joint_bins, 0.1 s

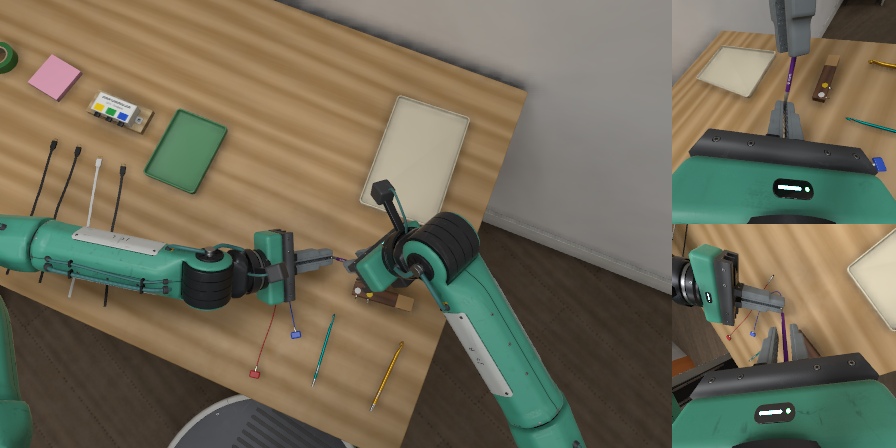R joints 70 13 -61 90 -93 92 -1, 562 82 132, -16 44 -88, 93 -24 -29, 18. L joints 57 60 -75 131 30 -43 -163, 549 138 72, 66 -53 -54, -75 -51 -42, 4. Torso joints 549. Camera 414 23 927, 22 15 -96, 54 -84 0

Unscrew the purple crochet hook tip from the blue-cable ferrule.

125 128 132 123 136 128 161 41 128 128 128 128 128 128 128 0 128
